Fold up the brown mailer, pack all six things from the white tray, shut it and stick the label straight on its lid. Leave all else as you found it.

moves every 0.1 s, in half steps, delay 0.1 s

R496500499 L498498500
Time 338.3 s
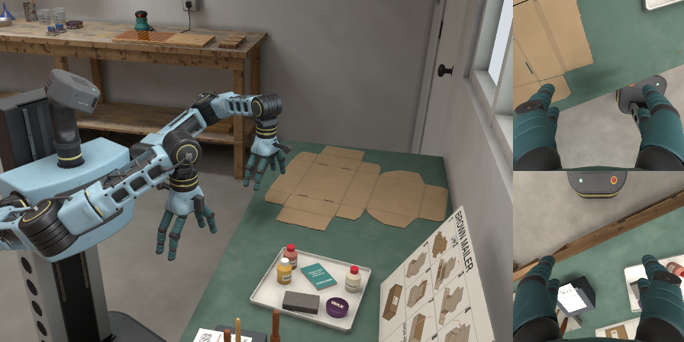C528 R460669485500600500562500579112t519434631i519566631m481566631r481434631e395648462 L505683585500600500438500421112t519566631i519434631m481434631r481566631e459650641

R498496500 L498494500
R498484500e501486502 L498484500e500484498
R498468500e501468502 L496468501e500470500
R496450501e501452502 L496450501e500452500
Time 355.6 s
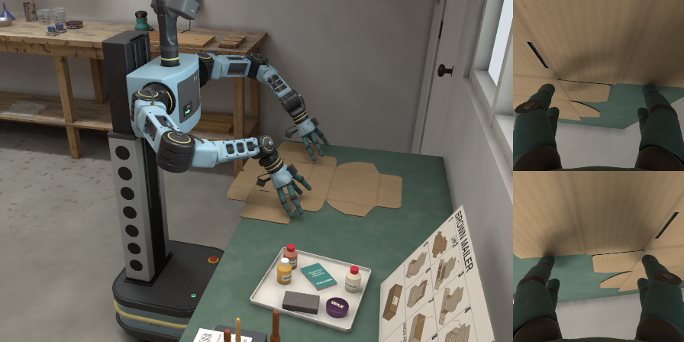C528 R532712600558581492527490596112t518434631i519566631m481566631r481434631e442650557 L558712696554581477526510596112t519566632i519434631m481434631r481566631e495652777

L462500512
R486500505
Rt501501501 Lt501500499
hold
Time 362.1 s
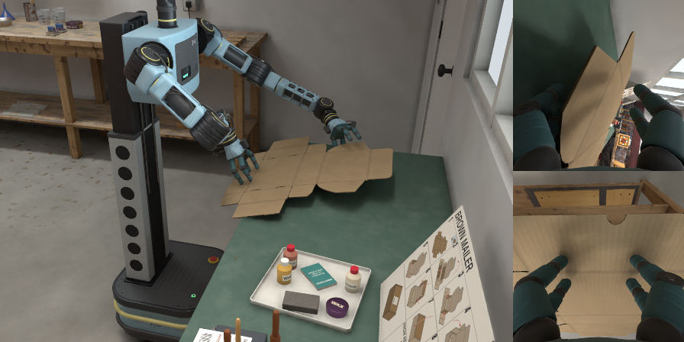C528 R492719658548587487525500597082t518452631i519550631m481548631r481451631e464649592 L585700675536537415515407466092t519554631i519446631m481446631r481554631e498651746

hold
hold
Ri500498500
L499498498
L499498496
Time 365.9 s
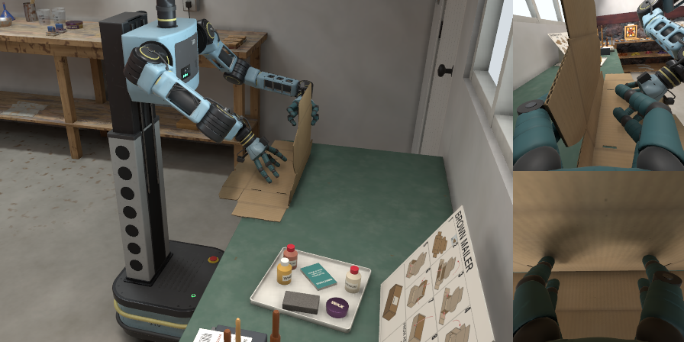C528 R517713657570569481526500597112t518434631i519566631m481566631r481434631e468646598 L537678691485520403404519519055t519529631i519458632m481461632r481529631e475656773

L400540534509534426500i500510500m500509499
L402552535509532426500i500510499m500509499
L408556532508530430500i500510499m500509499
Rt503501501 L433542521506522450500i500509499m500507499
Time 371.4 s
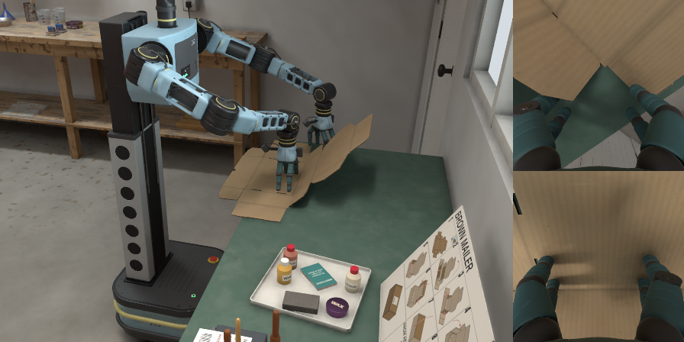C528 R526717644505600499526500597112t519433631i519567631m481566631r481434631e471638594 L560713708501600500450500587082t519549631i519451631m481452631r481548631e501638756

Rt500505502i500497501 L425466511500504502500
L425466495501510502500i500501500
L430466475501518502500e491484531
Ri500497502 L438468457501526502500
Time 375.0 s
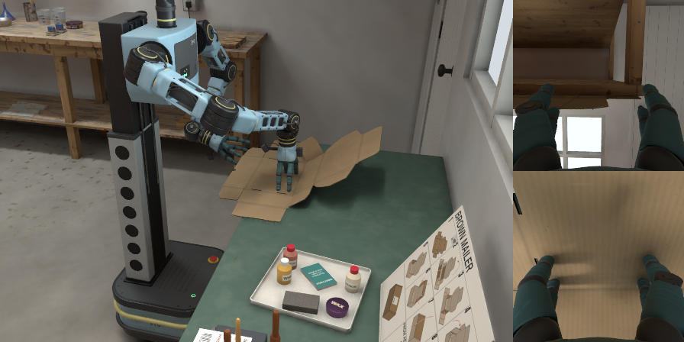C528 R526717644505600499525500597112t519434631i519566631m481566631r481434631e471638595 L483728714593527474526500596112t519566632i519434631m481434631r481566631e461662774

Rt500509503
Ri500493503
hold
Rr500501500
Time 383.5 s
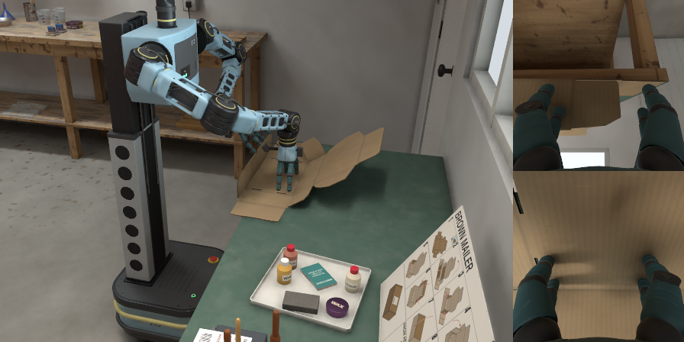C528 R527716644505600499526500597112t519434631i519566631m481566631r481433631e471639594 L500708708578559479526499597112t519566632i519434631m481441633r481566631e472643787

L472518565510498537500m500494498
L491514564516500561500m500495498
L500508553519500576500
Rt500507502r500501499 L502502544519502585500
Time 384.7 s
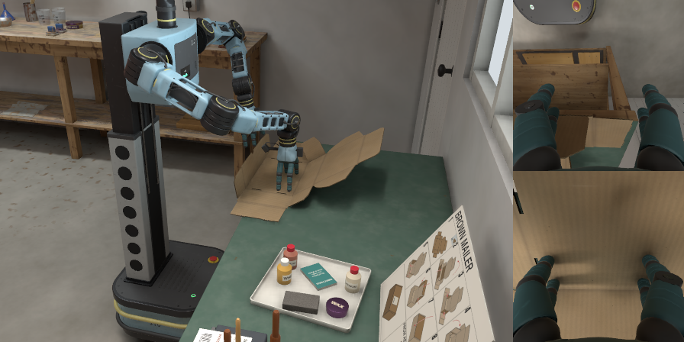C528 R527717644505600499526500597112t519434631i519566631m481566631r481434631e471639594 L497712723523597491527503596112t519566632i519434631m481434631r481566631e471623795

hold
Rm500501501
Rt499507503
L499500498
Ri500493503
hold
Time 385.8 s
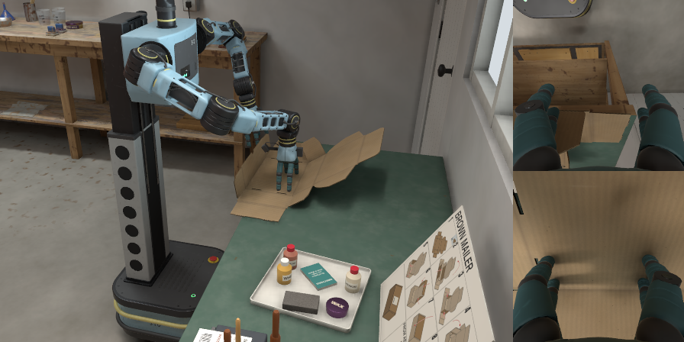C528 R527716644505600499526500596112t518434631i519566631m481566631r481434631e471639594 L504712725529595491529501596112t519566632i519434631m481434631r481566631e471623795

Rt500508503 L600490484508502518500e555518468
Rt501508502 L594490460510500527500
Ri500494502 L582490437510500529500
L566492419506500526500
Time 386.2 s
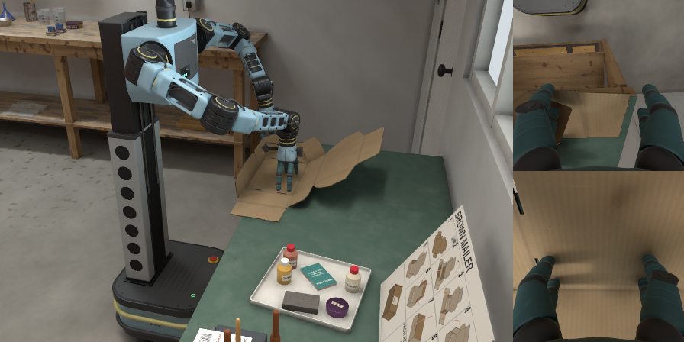C528 R527716644505600499526500597112t519434631i519566632m481566631r481434631e471638594 L518711721518598495530500596112t519566632i519434631m481434631r481566631e481627788

L547494406507500524500
L530494398505500522500m500499500
Rt500507503i500493502 L510494397506500520500
L492492402507500516500
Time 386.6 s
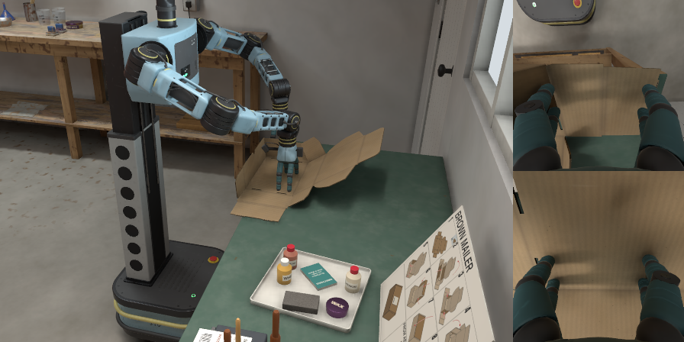C528 R527716644505600499526500597112t519434631i519566631m481566631r481434631e471638594 L525710706505600498530500595112t519566632i519436632m481434631r481566631e493634774

Rr500500499 L486494427504500511500
L490496465501500504500
L502500527497500493500i500496499
L509506584495500485500i500496498
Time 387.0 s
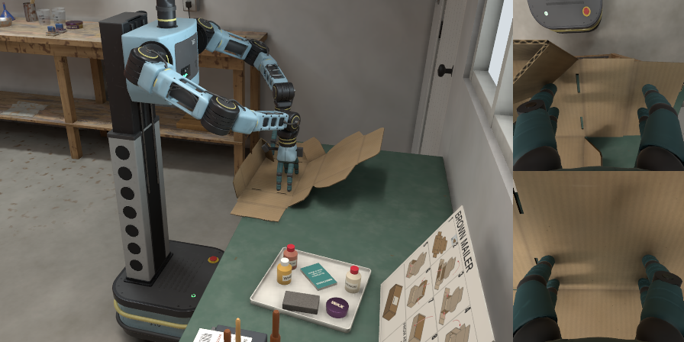C528 R527717644504600499526500597112t519434631i519566631m481566631r481434630e471638595 L523709699501600500530500595112t519566632i519435632m481434631r481566631e496636768

L494506624493500476500
Rr500500501 L475498632491500475500t500494500i500505500m500506500r500494500
Rm500499501 L476456603494500480500t500488500i500512500m500512500r500488500
L489412565i500513501m500512500
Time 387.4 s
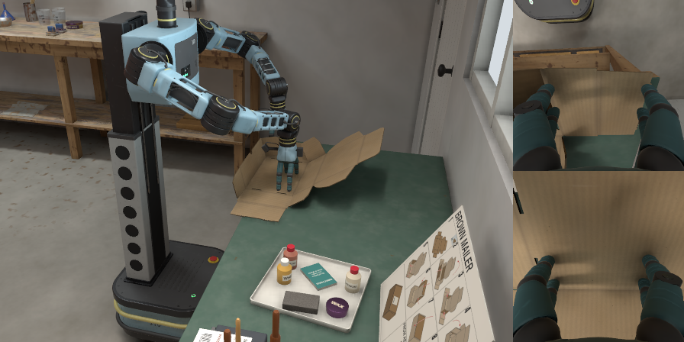C528 R527716644505600499526500597112t519434631i519566631m481566631r481434631e471638594 L522709718513599495530500596107t519560632i519438631m481439631r481561632e484629785

L503378521t500490499i500512500m500511500r500490499
L510372494t500490500i500511500m500511500r500490500
L509402486t500498500i500504501m500504501r500496501
Rm500499500 Lt500487500i500521500m500522500r500478500
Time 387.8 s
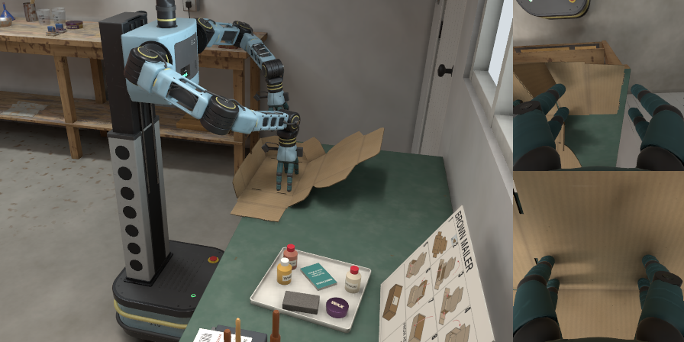C528 R527716644505600499526500597112t519434631i519566631m481566631r481434631e471638595 L523690720516599495530500596082t519549632i519451631m481451632r481550632e480622790

Lt500497500i500504500m500503500r500496500
Lm500501499
L500496498i500495499m500495499r500505499
Lm500497499
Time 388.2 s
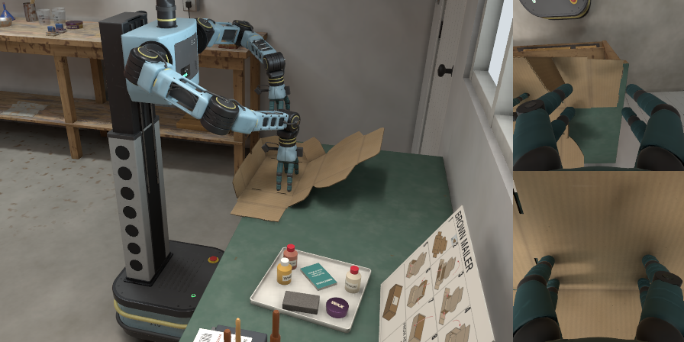C528 R527716644505600499526500597112t519434631i519566631m481566631r481434631e471638594 L523687719515599495530500596073t519545632i519456632m481456632r481544632e481621789

R495510495500500500500t500510501i500490501m500494500r500506500 L500498490
R493474484500506500500t500513500i500487500m500488500r500512500 L511498453501500502500e543512465
R490436465500518500500m500488500 L521496408501500506500
R486420427502538500500t500512500i500487500m500488500r500511500 L528494371502500509500
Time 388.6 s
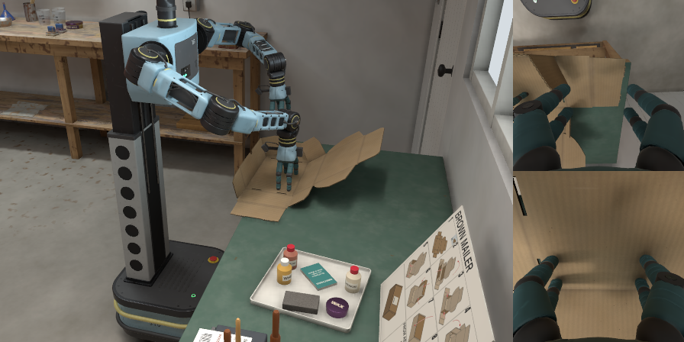C528 R526714643504600499529500596095t519445631i519556631m481557631r481443632e471637592 L525687714514599496530500596075t519545632i519455631m481455631r481545631e486623785

R481428389502558500500t500504500i500496500m500496500r500504500 L530492353502500509500
R475442363503572503500t500504500i500495500m500496500r500504500 L530492347504500509500
R471452352503580505500m500496500r500504500e438472405 L530494347504500507500
R472456348503582505500 L527500348503500507500
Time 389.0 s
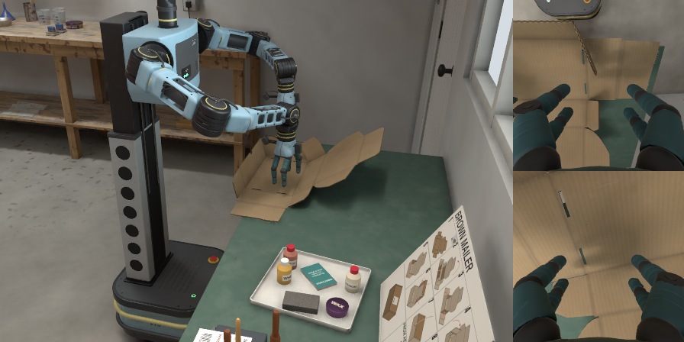C528 R523703624503600499559499581083t519450631i519550631m481551631r481448631e463633577 L530687691508600498529500596075t519545632i519455631m481455631r481545631e501629765

R478460347503580505500t500507501i500490501m500490501r500510501 L524512352501500506500
R501470348501568504500t500520499i500471498m500471498r500528498 L515542364
R528484355501550504500t500499500i500501500m500501500r500500499 L506574384500500502500
R560498364500530502500m500507499 L500608422
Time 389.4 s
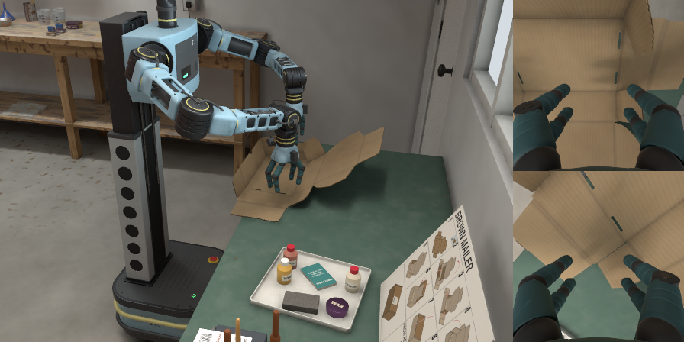C528 R523698600500600500585499552054t519463631i519533631m481534632r481465632e455629567 L533691669504600499529500596075t519545632i519455631m481455631r481545631e507633743

R577508380 L498624456
R562508418 L495600485
R537504455r500497500 L497560497
hold
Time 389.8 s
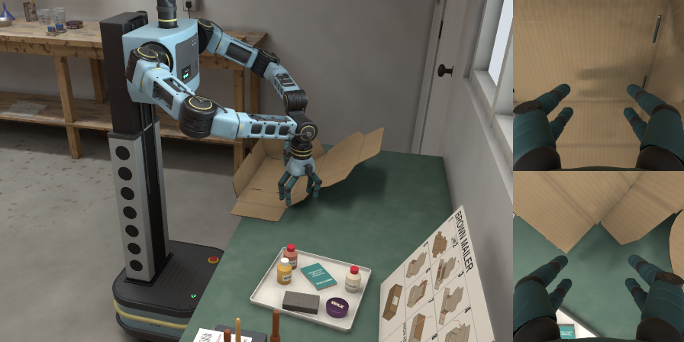C528 R533700585499600501588500547080t519451631i519548631m481548631r481452631e459629570 L533707663504600499529500596075t519545632i519455631m481455631r481545631e505640735

L497508503
hold
hold
hold
hold
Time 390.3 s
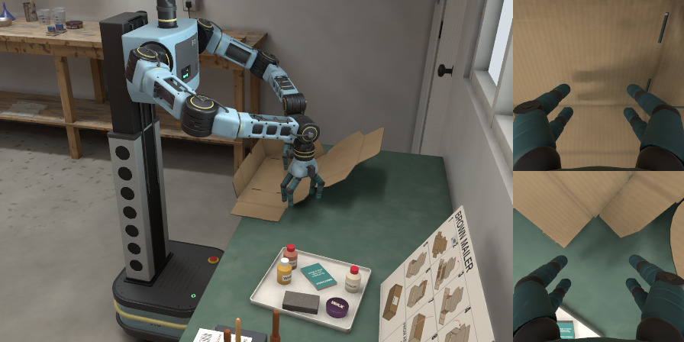C528 R533700584500600500588500547081t519451631i519548631m481548631r481451631e459629571 L533708663505600499529500596075t519545632i519455631m481455631r481545631e505640735

R498500501500500500500 L499498504
R498500501
hold
R500500502
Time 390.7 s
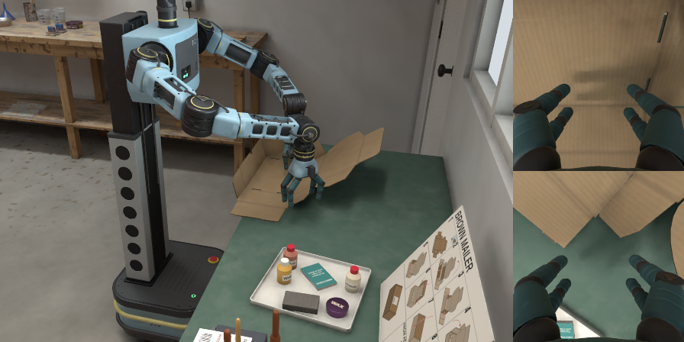C528 R533700584500600500588500547081t519451631i519548631m481548631r481451631e459629571 L533708664505600499529500596075t519545632i519455631m481455631r481545631e505640736

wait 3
R501512506 L498522501e500502492
R502528509 L498544500
R506540512 L500558500
R507546514 L500554500
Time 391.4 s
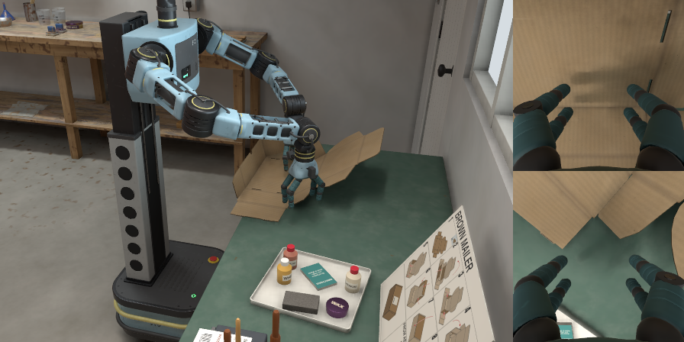C528 R534703585500600500588500547081t519451631i519548631m481548631r481451631e460631573 L533712663505600499529500596075t519545632i519455631m481455631r481545631e505641734

R508554518 L498536500
R506558526 L498520501
R491548531e508516516 Lt500498500
R472530532
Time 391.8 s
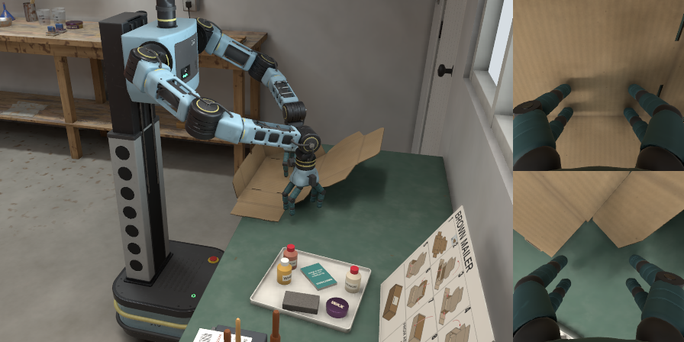C528 R535711587500600500588500547081t519451631i519548631m481548631r481451631e463635577 L533716663504600499529500596075t519547631i519456631m481455631r481545631e504642733

R452504520 L497518503t499497500
R439482508 Li500499501
R433468507 Li500499501
R433462515500498502500i500499500
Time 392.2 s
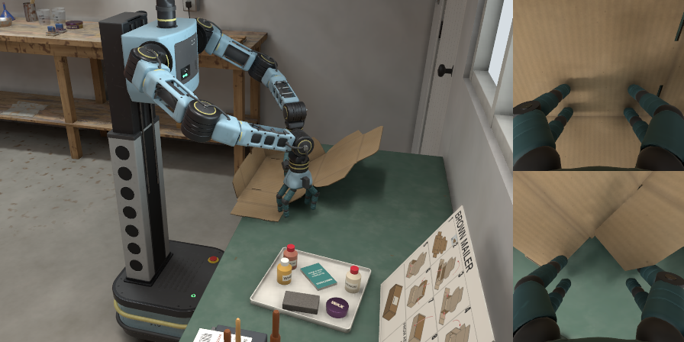C528 R528712590501600500589500546082t519451631i519550631m481548631r481451631e456633570 L533716663504600499529500596075t519546630i519455630m481455631r481545631e504642733

R443462532500492502500 Lt500497501
R454466547501486502500 Lt500496501
R467470562501480502500i500499500
R479474571501476502500i500499500 Li500498502
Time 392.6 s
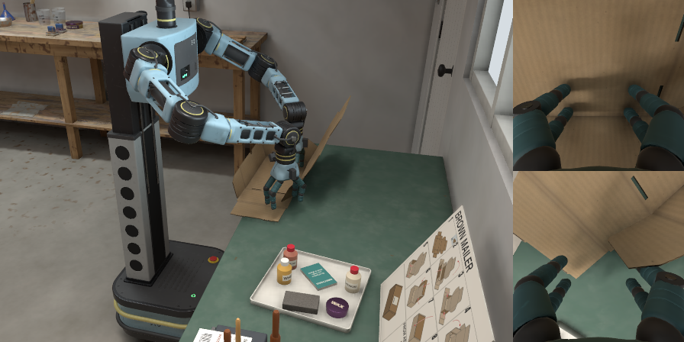C528 R519706595501600500586500550081t519451631i519549631m481548631r481451631e451631565 L533716663504600499529500596075t519547631i519456630m481455631r481545631e504642733

R494478577500474500500
R508484578500474500500 Lt499495501
R521492577500472500500
R532500573500470502500i500501499e551502547 Li500498501
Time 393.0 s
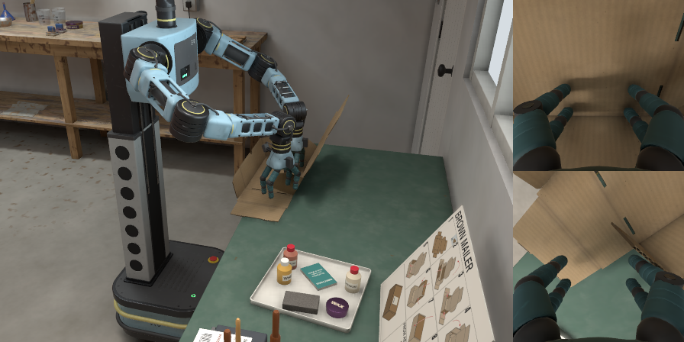C528 R518703607500600500579500562080t519451631i519547631m481548631r481451631e455632569 L533716663503600498529501596075t519546631i519455631m481455631r481545631e504642733

R545508564500472500500e555502554 Lt500495501i500498501
R551514553500476500500i500502499
R541512536500484500500i500503500
R521506517i500501500m500503500 Lt500494501
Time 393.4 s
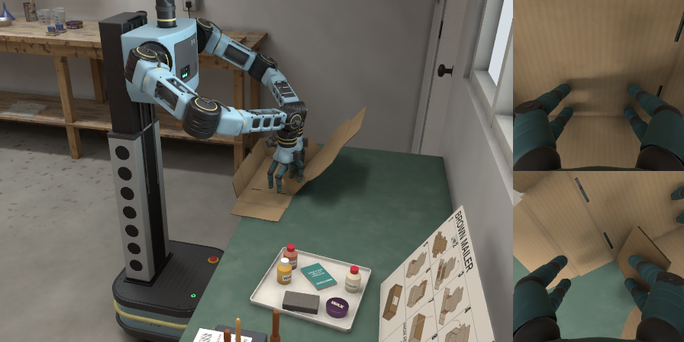C528 R525704616500600500569501572080t519451631i519548630m481545631r481451631e463632577 L533716663503600498529501596075t519546631i519455631m481455631r481545631e504642733

R485494486500506498500m500504500
R457486455500520498500m500504500 Li500498500
R445488428500530500500
R450498408500536500500i500501501m500501500 Lt499495501
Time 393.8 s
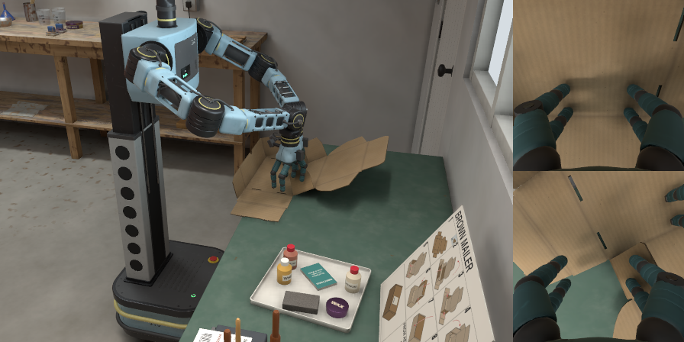C528 R523703614500600500571500570081t519451631i519548631m481549631r481451631e459632572 L533716663503600499529500596075t519545631i519454631m481455631r481545631e504642733

R466512398500538500500m500499500
R479520395500538500500t500494500i500507501m500506500r500494501
R463504403t500485500i500517500m500517500r500483500
R437482419498508500500t500485500m500516500
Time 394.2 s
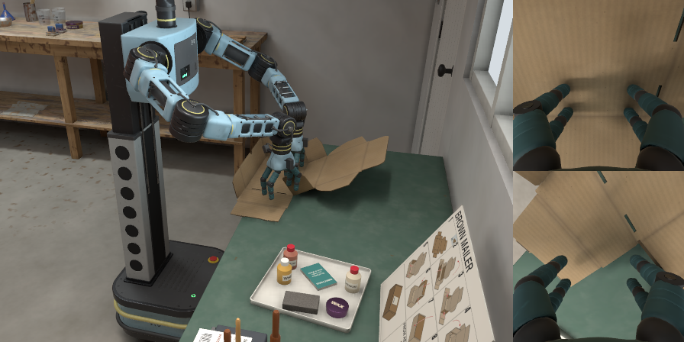C528 R517705599501600500584500554087t519448632i519552632m481552631r481449631e450631564 L533716663504600499529500596075t518546631i519455631m481455631r481545631e504642733

R408478446492480490500t500489499
R392488469486454482500
R381502489481436477500e388466451 Lt500494501
R379508498477426474500t500499500
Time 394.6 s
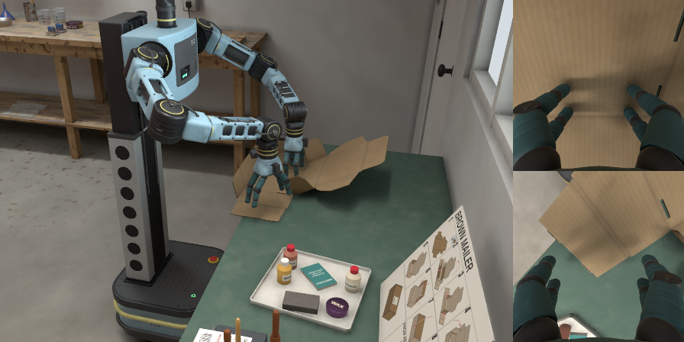C528 R504702590507600496577497563112t519435631i519566631m481566631r481434631e433627555 L533716663504600499529500596075t518546631i519455631m481455631r481545631e504642733

R378512504477424474500
R377514508479426475500
R377520516482438479500
R379526525487450485500
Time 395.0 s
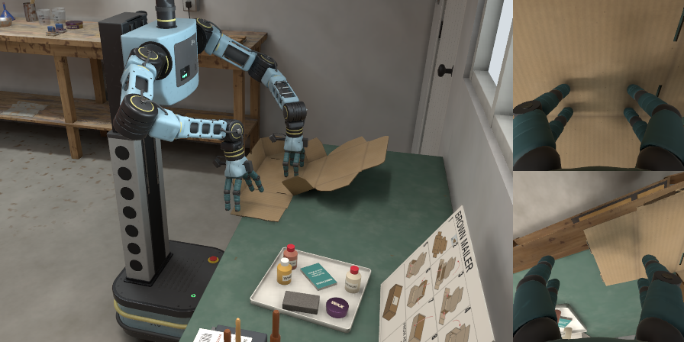C528 R485704589525596490546498589112t519434631i519566631m481566631r481434631e414621551 L533716663504600499529500596075t519546631i519455631m481455631r481545631e504642733

R384536539502468500500 Li500499501
R393540553512482517500
R428536580506494526500 Lt499493500
R467524599494502525500
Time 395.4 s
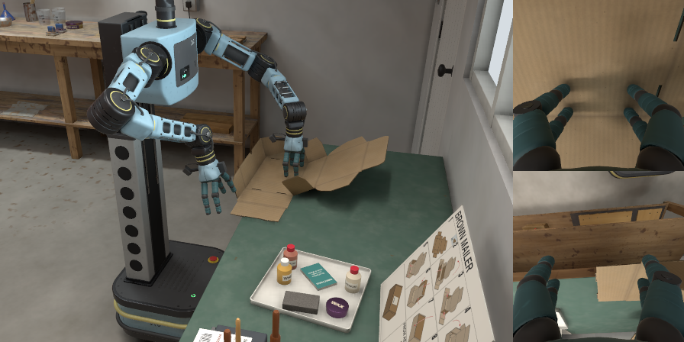C528 R467710596527596495529497596112t519434631i519566631m481566631r481434631e407620551 L533716663504600499529500596075t519546631i519455631m481455631r481545631e504642733

R493514585488504518500
R502504552
hold
hold
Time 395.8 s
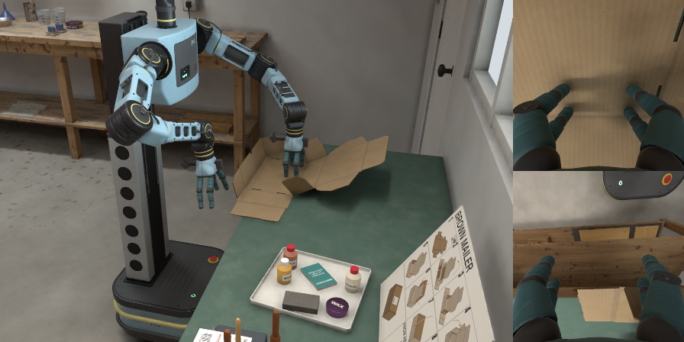C528 R464712607518598490530505595112t519434631i519566631m481566631r481434631e419629553 L533716664503600499529500596075t518545631i519454631m481455631r481545631e504642733

Lt500494501
hold
R502500500 Li500500501
hold
R515500499500500492500
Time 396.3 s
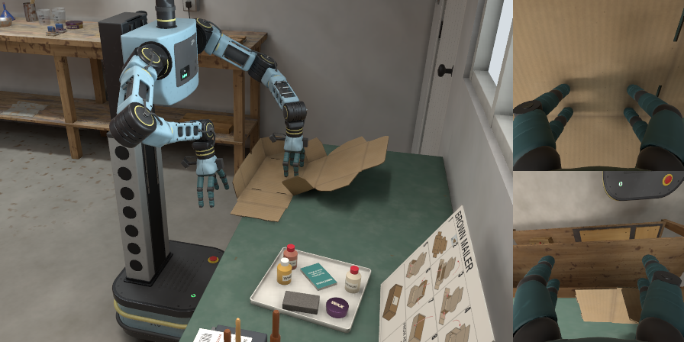C528 R465712608517598489530505595112t519434631i519566631m481566631r481434631e419630553 L533716663504600499529500596075t519545631i519454631m481455631r481545631e504642733

R535498498501498478500
R558496491504496476500e502490499
R574490480506496491500
R587488477508498508500
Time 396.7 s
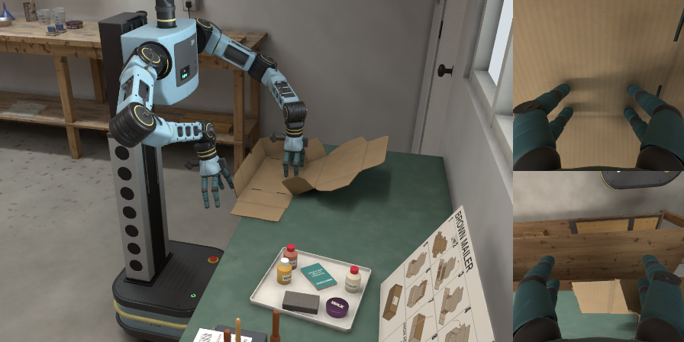C528 R472711607526596491529501596112t519434631i519566631m481566631r481434631e420629553 L533716663504600499529500596075t519545631i519455631m481455631r481545631e504642733

R595486487509500523500
R599486507509500525500
R596486529509500525500
R589488550507500522500
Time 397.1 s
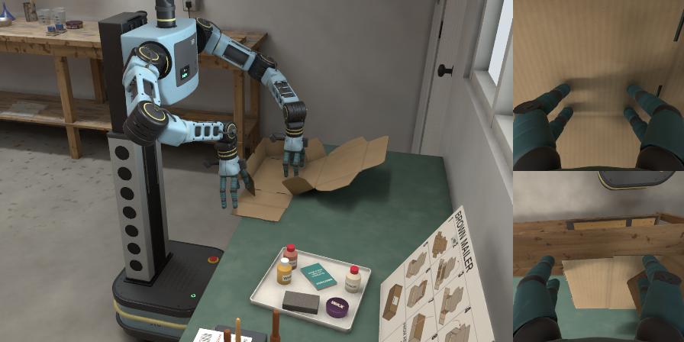C528 R486710606514599495529500596112t519434631i519566631m481565632r481434631e431629555 L533716663504600499529500596075t519546631i519455631m481455631r481545631e504642733

R580490564508500520500
R564492577506500518500m500502499
R545494587507500516500 Lt500493501
R528496581503500513500
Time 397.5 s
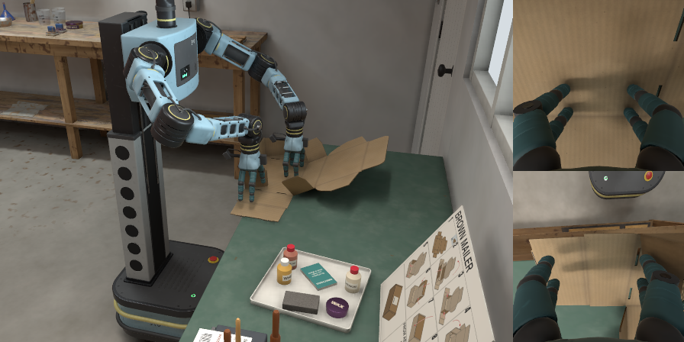C528 R497709617503600499529500596112t519434631i519562632m481566631r481434631e446633563 L533716663503600499529500596075t519546631i519455631m481455631r481545631e504642733

R514498555i500505498
Ri500505498
Ri500505498 Li500501500
R500500502
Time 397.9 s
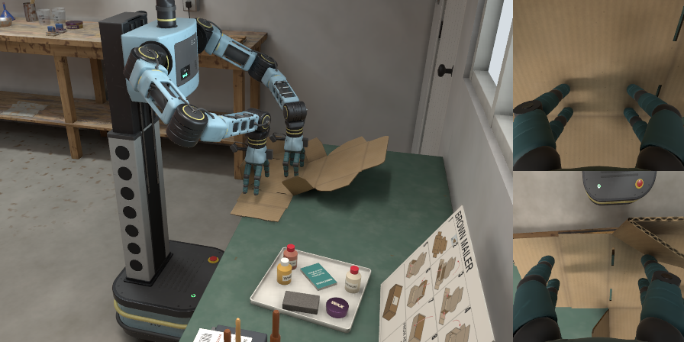C528 R499708623500600499529501596112t519434631i519565631m481566631r481434631e451635567 L533716663504600499529500596075t519545631i519454631m481455631r481545631e504642733

hold
Ri500503499 Lt499493500
Li500501501
Ri500502499
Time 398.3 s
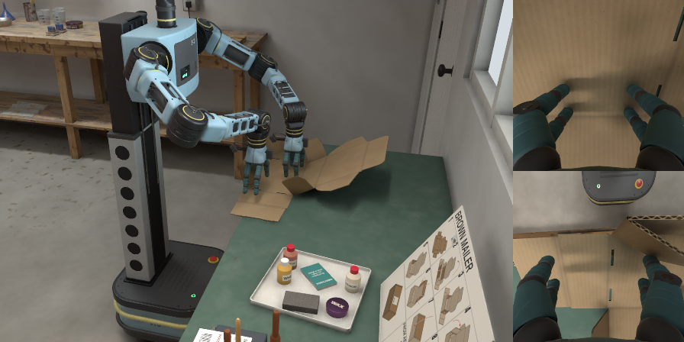C528 R499708624500600499529501596112t519434631i519568631m481566631r481434631e451635567 L533716663504600499529500596075t519545631i519454631m481455631r481545631e504642733

hold
hold
Ri500500499
Ri500499500 Lt500493501
Li500502501
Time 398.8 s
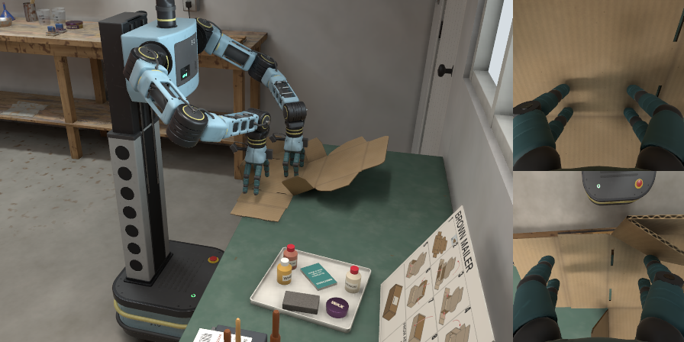C528 R499708624500600499529501596112t519434631i519567630m481566631r481434631e451635567 L533716663504600499529500596075t518545631i519454631m481455631r481545631e504642733

hold
Ri500499501 Li500502502
hold
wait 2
Li500502501
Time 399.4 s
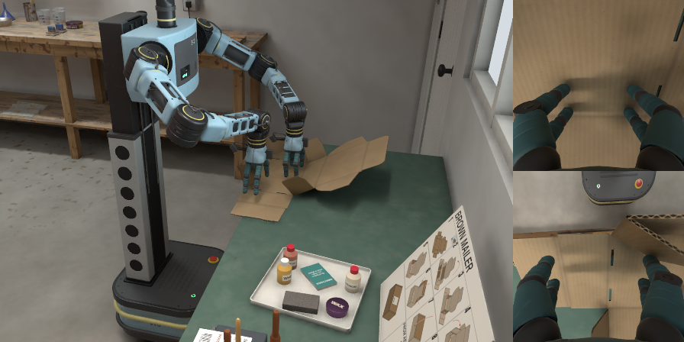C528 R499708624500600500529501596112t519434631i519566631m481566631r481434631e451635567 L533716663503600499529500596075t519545631i519455631m481455631r481545631e504642733

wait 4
Ri500499501 Li500503501
hold
hold
Ri500499500 Li500503500
hold
hold
hold
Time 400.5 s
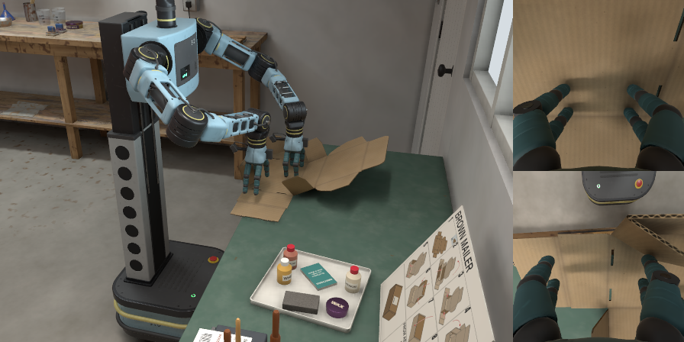C528 R499708624500600500529501596112t519434631i519565632m481566631r481434631e451635567 L533716663504600499529500596075t519545631i519455631m481455631r481545631e504642733

Ri500501499
hold
Li500503501
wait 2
Ri500502500
hold
R502502499 Li500503502
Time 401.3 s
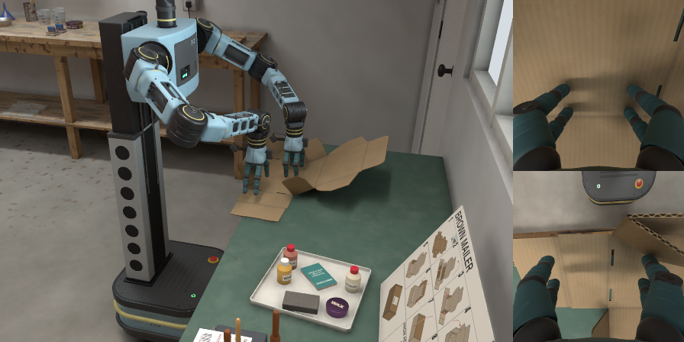C528 R499708624500600499529501596112t519434631i519565631m481566631r481434631e451635567 L533716663504600499529500596075t519545631i519455631m481455631r481545631e504642733

Re502494499
hold
R500500500
Lt500492501
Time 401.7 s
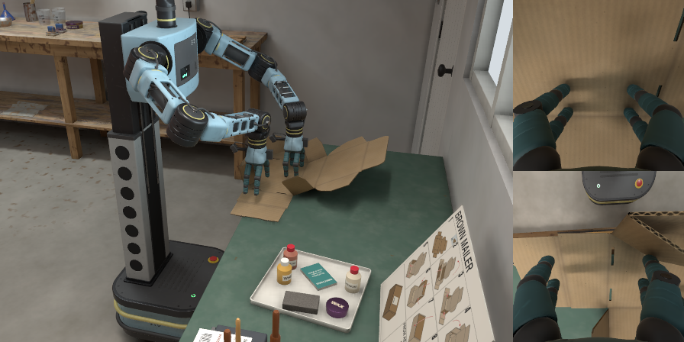C528 R499708623500600500529500596112t519434631i519567631m481566631r481434631e452635567 L533716663504600499529500596075t519545631i519455631m481455631r481545631e504642733

Li500504501
hold
R497500493500500498500
R487502458499500494500 Lt499492501
R472504419497500487500i500500499
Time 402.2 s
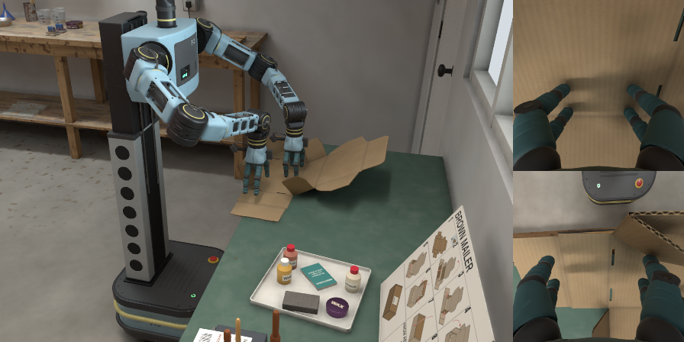C528 R499708622501600499529500596112t519434631i519567631m481567631r481434631e450634566 L533716663503600499529500596075t519545631i519455631m481455631r481545631e504642733

R442506396494500480500
R415508400490500471500
R391504431484500453500i500499500
R382498470477500431500
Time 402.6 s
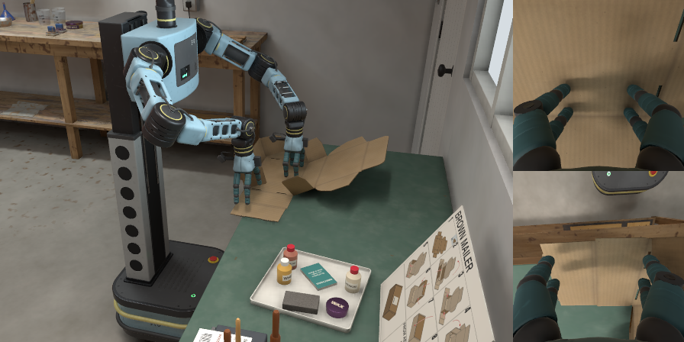C528 R488710606516599495529501596112t519434631i519566630m481567631r481434631e432630555 L533716663503600499529500596075t518546631i519455631m481455631r481545631e504642733

R390494503469502415500i500500501 Li500503500
R406490523465502404500 Lt500491501
R425490540467502402500
R449492562480498411500e495590538
